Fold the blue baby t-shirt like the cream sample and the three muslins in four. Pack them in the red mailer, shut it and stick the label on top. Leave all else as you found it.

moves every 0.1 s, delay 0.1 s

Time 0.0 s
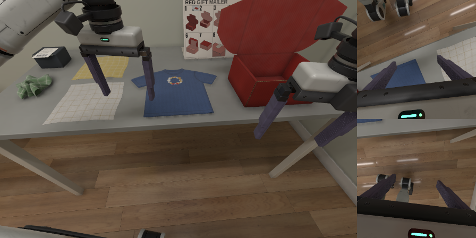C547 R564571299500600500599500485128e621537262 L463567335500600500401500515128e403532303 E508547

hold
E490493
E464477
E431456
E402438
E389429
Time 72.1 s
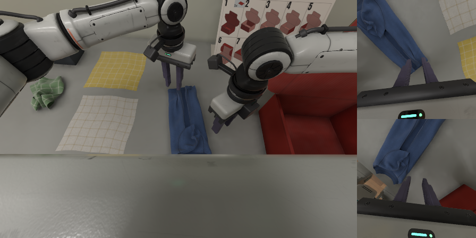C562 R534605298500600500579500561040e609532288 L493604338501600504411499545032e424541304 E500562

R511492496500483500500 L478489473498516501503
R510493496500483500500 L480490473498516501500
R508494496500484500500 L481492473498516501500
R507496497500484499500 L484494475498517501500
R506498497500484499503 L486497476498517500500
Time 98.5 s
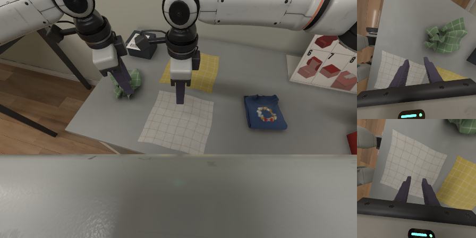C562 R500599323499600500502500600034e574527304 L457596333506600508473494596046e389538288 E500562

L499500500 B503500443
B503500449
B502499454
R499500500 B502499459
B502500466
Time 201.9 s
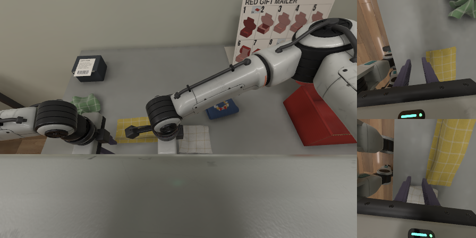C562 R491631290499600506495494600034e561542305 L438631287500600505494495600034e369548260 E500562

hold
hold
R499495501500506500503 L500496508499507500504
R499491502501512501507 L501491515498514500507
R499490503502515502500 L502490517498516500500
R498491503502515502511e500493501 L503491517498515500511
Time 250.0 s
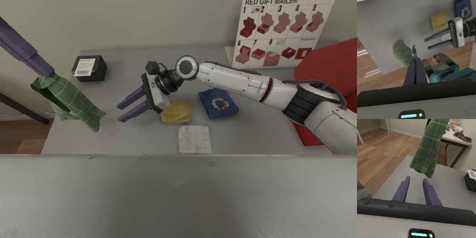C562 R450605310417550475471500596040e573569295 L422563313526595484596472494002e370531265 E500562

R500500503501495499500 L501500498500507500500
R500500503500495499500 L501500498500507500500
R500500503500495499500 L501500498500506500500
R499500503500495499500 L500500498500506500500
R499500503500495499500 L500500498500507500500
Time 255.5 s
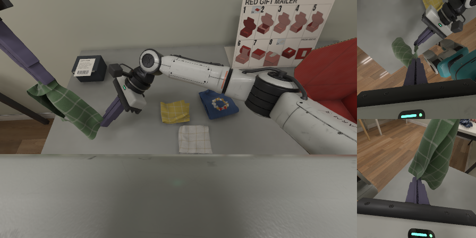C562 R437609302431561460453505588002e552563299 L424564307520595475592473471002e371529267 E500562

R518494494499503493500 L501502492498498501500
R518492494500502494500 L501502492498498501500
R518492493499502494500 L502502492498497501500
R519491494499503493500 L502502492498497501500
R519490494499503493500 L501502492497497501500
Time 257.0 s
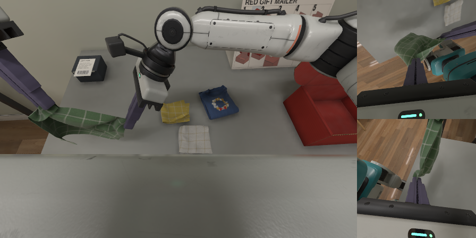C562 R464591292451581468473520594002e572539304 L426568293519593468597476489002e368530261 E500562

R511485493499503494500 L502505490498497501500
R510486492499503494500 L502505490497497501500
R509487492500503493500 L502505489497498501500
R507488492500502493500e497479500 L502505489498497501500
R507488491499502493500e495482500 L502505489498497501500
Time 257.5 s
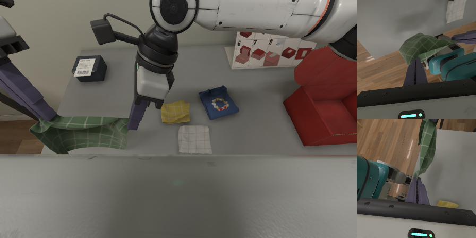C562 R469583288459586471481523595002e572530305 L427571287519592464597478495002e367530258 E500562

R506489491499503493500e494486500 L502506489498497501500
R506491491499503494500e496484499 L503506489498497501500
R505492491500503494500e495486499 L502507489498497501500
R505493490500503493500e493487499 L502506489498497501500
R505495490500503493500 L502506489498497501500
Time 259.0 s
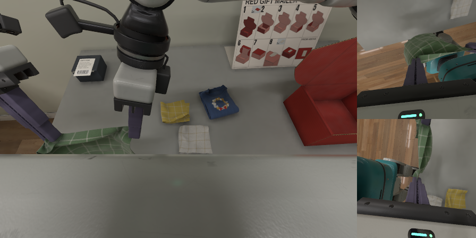C562 R474576280474592472494527596002e567517304 L430576278520590461598480504002e365531252 E500562

hold
hold
hold
hold
hold
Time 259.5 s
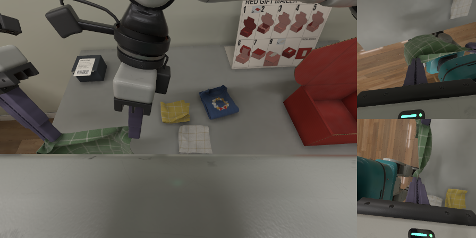C562 R474576280474592472494527596002e567517304 L430576278520590461598480504002e365531252 E500562

hold
hold
hold
hold
hold
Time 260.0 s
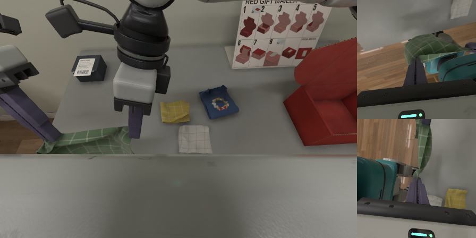C562 R474576280474592472494527596002e567517304 L430576278520590461598480504002e365531252 E500562

hold
hold
hold
hold
hold
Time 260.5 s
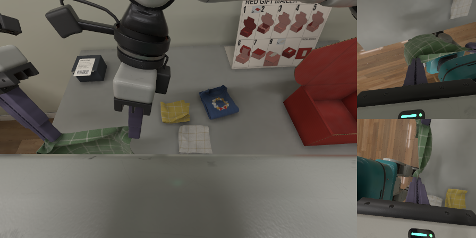C562 R474576280474592472494527596002e567517304 L430576278520590461598480504002e365531252 E500562

hold
R500507494 L500507494
R501514488 L500515489500499500500
R501516488 L501517488
R501515492 L501515491
R501515495 L500514495
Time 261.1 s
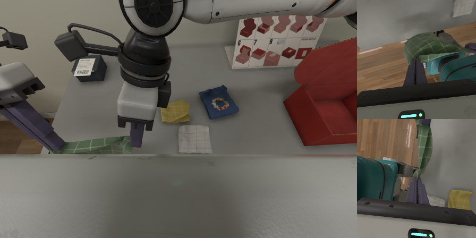C562 R474582276474592472494527596002e567519305 L430582274520590461598480504002e363532248 E500562

R501513497500500501500 L500514497
R501511501 L499512501500499500500
R501510506 L499510505
R499509510500501501500 L499509510501499500500
R499509513 L499509513
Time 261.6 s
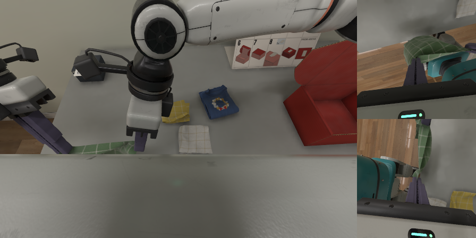C562 R474588276473592472494527596002e567523305 L430588274521590461598479505002e363533247 E500562

R500509515 L499509514
R500510516501500500500 L499510516
R499512517e501502500 L499512517
R499513517e501505500 L499514517501499500500e503501509
R499514518e500510501 L498516518
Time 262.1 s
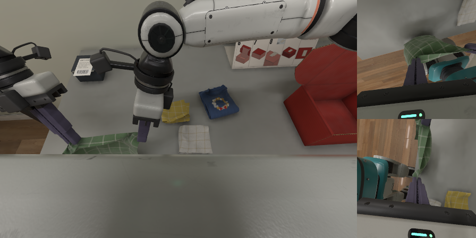C562 R474594285472592473494526596002e568526305 L430593283521590462598479506002e365535252 E500562

R499516520501501501500e501510500 L498517520e504504511
R499519521 L499518520501500500500e506509514
R499519522 L499518521
R499518522 L498518522501499500500
R499518521 L498519521
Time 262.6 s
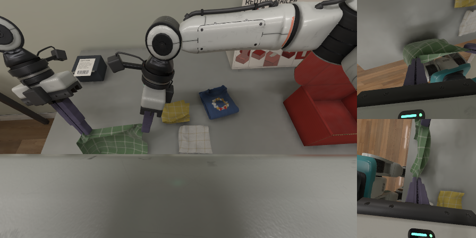C562 R473604296471592473494526596002e567532305 L429604294522590462597478506002e367538259 E500562

R499518521501500501500 L498519521
R499519521 L498519521501500500500
R499519522 L499519521
R499519522 L499519522501499500500
R499520522 L498520521
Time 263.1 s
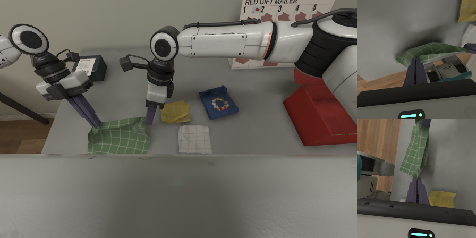C562 R472614307470592474494526596002e565540305 L428614305524590463597477507002e372543267 E500562

R499519522501501501500 L498519521
R499518521e493508499 L498518521
R499516520 L499517520501499500500e511505514
R499515519 L499516519
R499514518 L498514520
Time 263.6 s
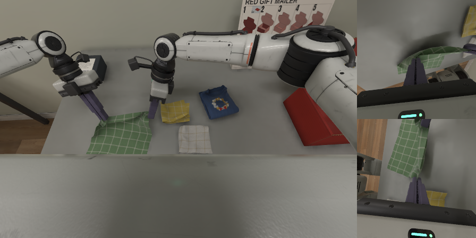C562 R472624319469592474494525597002e560545305 L428624316525590463597476508002e378547275 E500562

R499513518501500501500 L498514519
R499513518 L499513519
R499512518501501501500 L499513518501499500500
R499512517 L498512517
R499511517 L498511517
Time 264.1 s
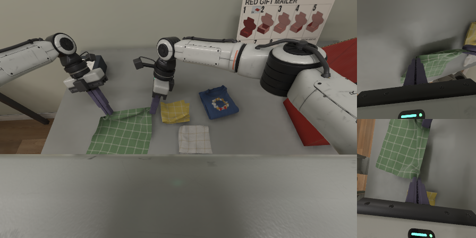C562 R471631328468591475494525597002e553551303 L427631326526590464597476509002e385551282 E500562

R499510516 L498511517
R499509516 L499510517
R499509515501501501500 L499509515501499500500
R500505509 L499505509
R500501504501500500500 L499502503
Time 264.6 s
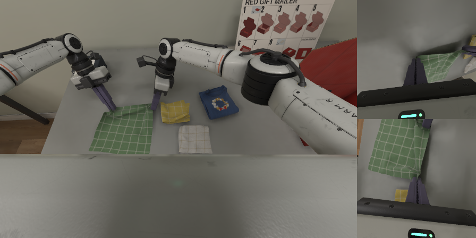C562 R471636336467591475494524597002e544554301 L427637335527590464596475509002e394554288 E500562

R500500501 L499500501
hold
hold
R501500500
R501500500500500500514 L500500500501500501514
R500500501501500500507 L499500501501501502507
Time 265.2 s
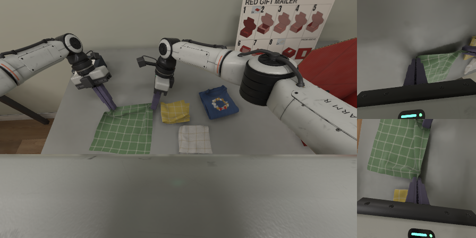C562 R471637336467591476494524597002e543555301 L427637335526590465597475509002e394555288 E500562

R500500501502500500514 L498500501502501502514
R500499502503501500500 L498500501502501503500
R499499502503500500507 L498500501502501503515
R499500503503500500500 L498500502502501503500
R499500503503500500508 L497501502502501503507
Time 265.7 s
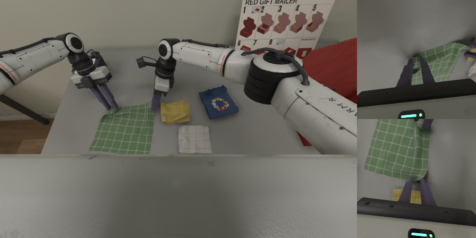C562 R471637338467592480494519598023e546554301 L425637336521593468598480506022e393554288 E500562

R499499503503500499500 L497501502502501503500
R500500504503500499500 L496500502503501503500
R499500504504499499500 L495500503504500504500
R499501505504500499500 L495500503504500504500e494494497
R499501505503500499500 L494500503504500504500e495493499
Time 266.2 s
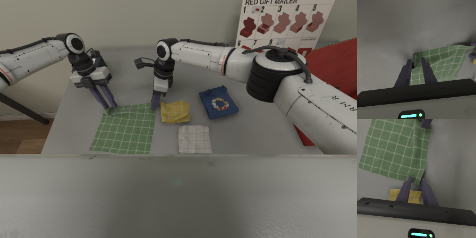C562 R470636339469594486494513599030e546553302 L424637337515595473599486504030e392553287 E500562

R499501506503500499500 L493500504504499504500
R499500508505500499500 L491501505504498503500
R499500509505500499500e499494501 L489500506504497503500
R499499510505500499500 L487500507504497503500
R499499510505500500500 L486500508504497503500
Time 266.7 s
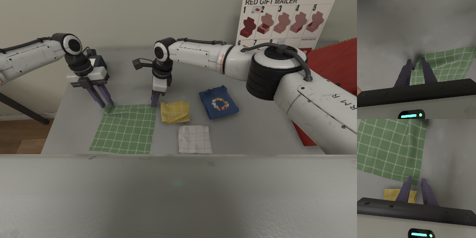C562 R470637344471595493494506600030e545552302 L419637340509598481599492507030e389550285 E500562

R499500509504500500500 L486500508504497503500
R500500509504500499500 L488500507505497503500
R499500507505500499500 L490500504505497503500
R499498505505500499505 L491498502504495503505
R499493503504500499500 L494493501503492503500
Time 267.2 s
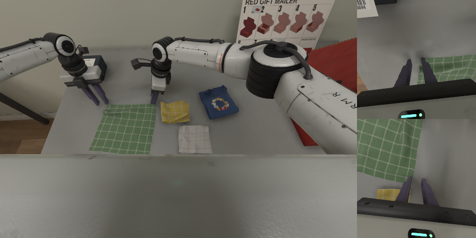C562 R469637348472596501494497600030e545550302 L412637343505599489599497512030e386549283 E500562

R499486502502500499504 L495486500503489504500
R499480501502500499500 L497480499503488504500
R499481501502500499500 L498482500503490503500
R500490500 L499490500501495501500
R500497500
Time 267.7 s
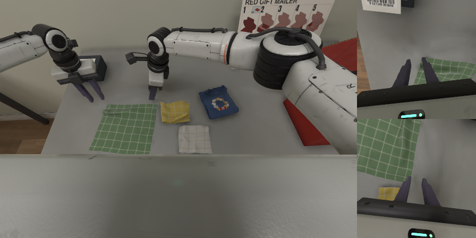C562 R469629349474596506494492600034e547545304 L410629344500600496595501530035e381545279 E500562

hold
L501500500500500500500
hold
hold
hold
R500498492500501499503 L501497495500494500505
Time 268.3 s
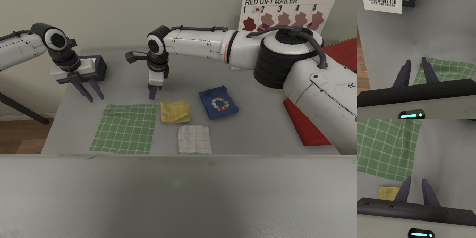C562 R469628349474596506494493600034e547545304 L410629343500600495595501531035e381545279 E500562

R499495484500502498506e504489503 L502494490501488500500
R499493482500502498500 L503493487501486501500
R499494482499502498508 L503494488501485501508
R500496483499502497500 L504495489501485500500
R500497483499502497503 L504496488500486500500
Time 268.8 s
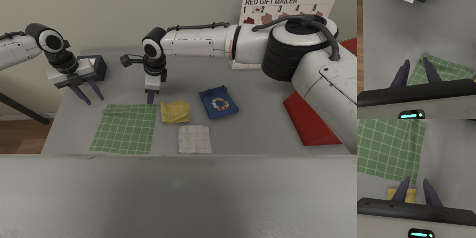C562 R468626342476597506497493600042e549540305 L411626339500600497587502549043e378544275 E500562

R499498482499503498500 L503497488500486500500e494494493
R499498484499503498503 L503498488501486501505e494496492
R499498484499502497500 L504499489501486501500e495498493
R499499483499502497500 L504500489500486500500
R500501484499502498500 L504500489500485500500
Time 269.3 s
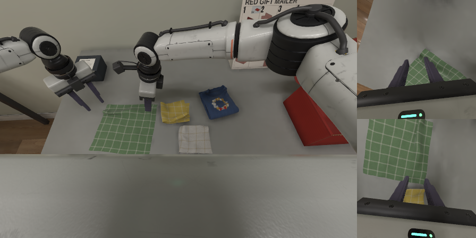C562 R468625332481598506502494600048e549537305 L413625332500600499571501571048e374543271 E500562

R500502485498502498500 L504501489500484500503
R500503485498502498500 L504503489500484500500
R499504484498502498504 L504504489500484500500
R500505484499501498500e494497500 L504505489500484500500
R500506485499501497505 L505506490501485500500e498501496
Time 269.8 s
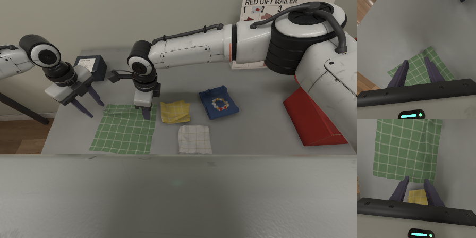C562 R468626324486599504506497600048e548537305 L415626326500600499547501588051e372543267 E500562

R500507486498502497500 L505507490501485500500
R500508486498502498506 L504508490500484500503
R501510486498502498500 L505510490500484500500
R500509487499502498500 L505509491500485500500
R500506492 L503506494500491500500
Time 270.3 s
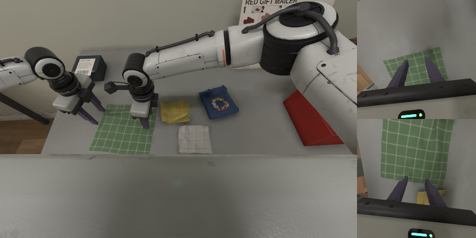C562 R468630315491600501509499600054e544537304 L418630320500600500516500599054e371544265 E500562

hold
hold
hold
hold
R500505500 L499505500
R501510500 L499511500500500500504
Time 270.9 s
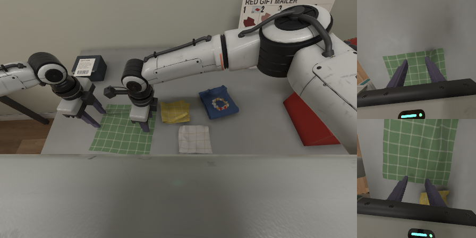C562 R468631314491600502510499600054e544537304 L419631319500600500511500599054e371545265 E500562

R501512500 L499514500
R501512500 L499512500
R501511500 L499511500
R500511500 L499511500500500500497
R500510500 L500510500
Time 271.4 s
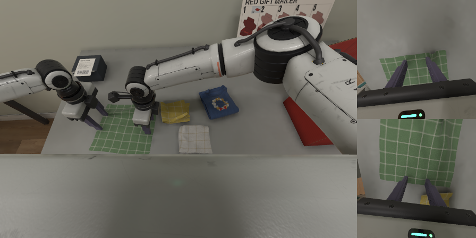C562 R468637314491600501510499600054e543541304 L418638319500600500510500599058e372547265 E500562

R500509500 L500509500
R500506500 L500505500500500500507
hold
hold
L500501500
R500502500500500500500
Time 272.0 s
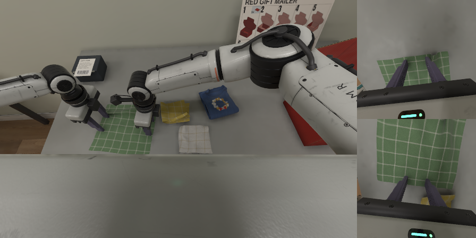C562 R468641314491600501509500600054e543544303 L418641319500600500510500599054e372548266 E500562

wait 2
R500502499500500500492 L500501499500500500490
R500502498500500500490 L500501499500500500490
R500502498500500500490 L500501498500500500490
R500502498 L499501497500500500490
R500502497 L499501497500500500490
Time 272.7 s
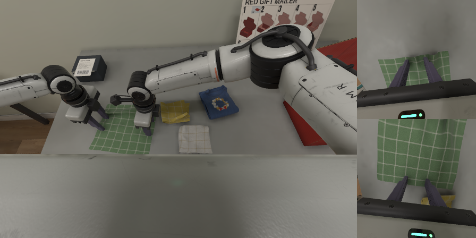C562 R468641314491600501509500600054e543544303 L418641319500600500510500599044e372548265 E500562

R500502498500500500490 L500501498500500500490
R500502498500500500490 L500501498500500500490
R500502498500500500490 L500501498500500499490
R500502498500500500490 L500501498500500499490
R500502498500500500490 L500501499500500500490
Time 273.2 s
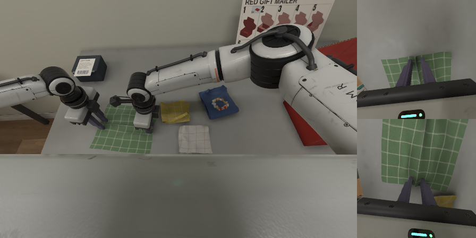C562 R468641313491600501509500600024e543544303 L418641318500600500511500599025e371548264 E500562

R500502498 L499501498
R500502498500500500493 L499501498500500500493
R500502497
R500502497500500500495 L500501498499499500495
hold
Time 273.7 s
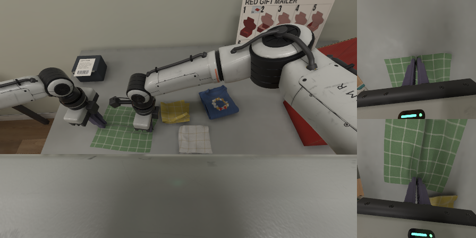C562 R468641312491600501509500600005e543544303 L418641317500600501511499599006e371548264 E500562

R500502498 L499501498500500500500
hold
R501502498
hold
hold
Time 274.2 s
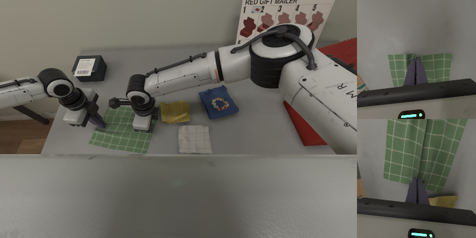C562 R468641311491600501509499600002e543543303 L418641316500600500510500599002e371548263 E500562

hold
L500497500
L500494500500500500515
L500494502500500500508
L500497503500500500518
L500500504
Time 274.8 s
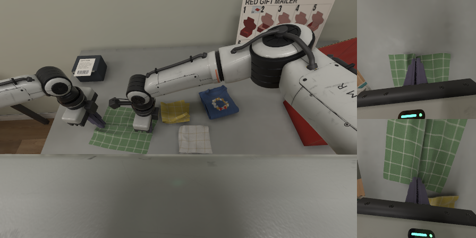C562 R468641311491600501509500600002e543543303 L418639316500600500510500599002e371547263 E500562

L500500505500500500519
L501500506
L501500506
L500501505
L500503503
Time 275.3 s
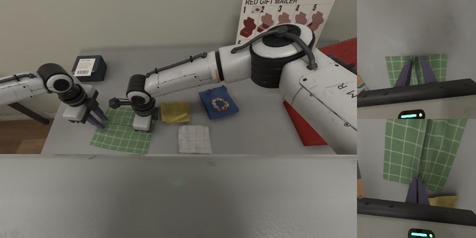C562 R468641311491600501510500600002e543543303 L418639319500600500510500599029e372547265 E500562

L501504501
L500505500
L500504500
L500504500
hold
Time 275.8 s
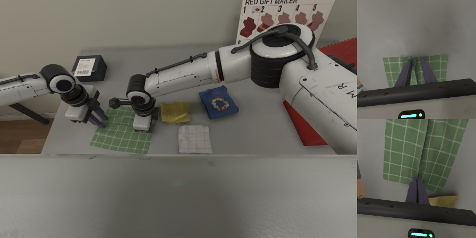C562 R468641311491600501510500600002e543543303 L418641320500600500510500599029e372548265 E500562

hold
L500502499500500500493
L500502499500500500490
L499502498
L499502497500500500491
L499502497500500500491
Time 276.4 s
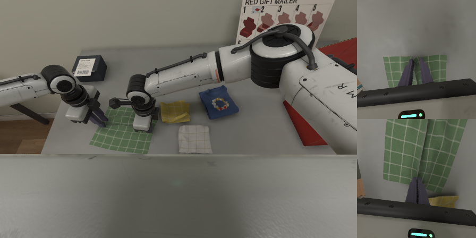C562 R468641311491600501510500600002e543543303 L418641319500600500510500599019e372548265 E500562

L500502497499500500497
L500502497499500500500
L499502497500500500495
L499502497
L499502497
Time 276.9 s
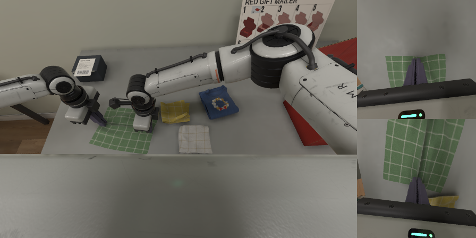C562 R468641311491600501510500600002e543543303 L418641318500600501510499599002e372548265 E500562

hold
hold
hold
R501497500 L499497498
R500492500 L499492498
R500488500 L500487500
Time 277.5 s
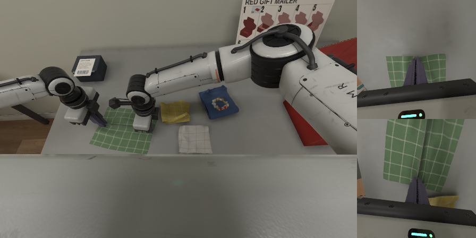C562 R468640311491600501510500600002e543543303 L418640318500600501510499599002e371547264 E500562

R500486499 L500485500
R500485500 L500485500
R501484501e502487502 L501484500
R502482501500500499500 L502482500e498490500
R503479501501499499500 L503479500501499500500
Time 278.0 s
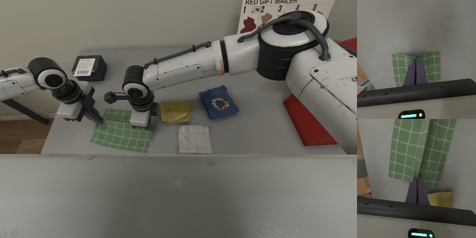C562 R468631311491600501509499600002e544536304 L418631317500600501510499599002e370544263 E500562

R505476501502499499500 L506476500
R508475502502499498500 L508475499501499500500
R510474503501499498500 L510474500502499500500
R511476504501499498500 L511477499502499500500
R511481503501499498500 L511481500501499500500
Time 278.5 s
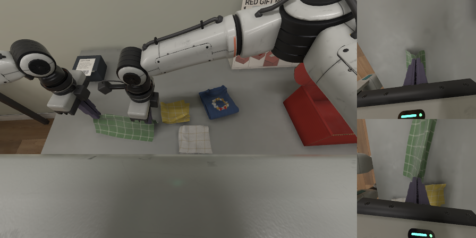C562 R472620312493600504508497600002e548529305 L422620317500600503509497600002e369541262 E500562

R511486503502499499500 L511486500501499500500
R511491503502499499500 L511491501502499500500
R511495503501499498500 L512495500502499500500
R512497502501499498500 L512497500
R512497503502499498500 L512497500502499499500
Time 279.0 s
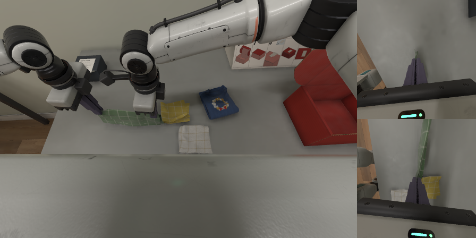C562 R478613314496600507506494600002e553524305 L428613317500600507507493600002e370540265 E500562

R513497503502499498500 L513497500502499499500
R514498502502499498500 L514498500502499500500
R514499502502499499500e510491499 L514499500502499500500
R514499503502499499500e510491499 L515499501
R515498503502499498500e510496500 L515499501502499500500
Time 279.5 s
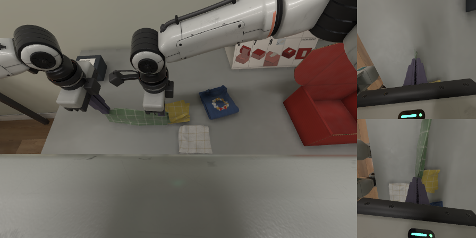C562 R485611315498599510504490599002e557521305 L435611317500599510505490599002e372541268 E500562

R515499502e510498500 L514499500502499500500
R509500501e506497499 L509500499
Re501498499
hold
hold
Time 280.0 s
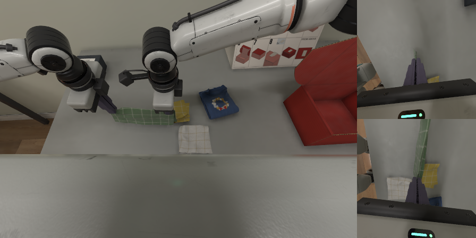C562 R490610316500599512503488599002e561519305 L440611317500599512504488599002e375541272 E500562

L500500501
hold
hold
hold
hold
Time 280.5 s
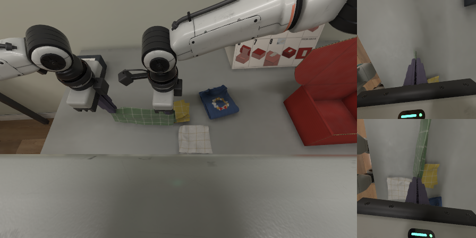C562 R490610316500599512503488599002e561519305 L440611318500599512504488599002e375541272 E500562

R500501500501500500500
R500504499 L500503499501500499500
R500507497502500500500 L500507497502500498500
R500508496502500500500 L500508496502500497500
R500508496502500500500 L500508496502500497500
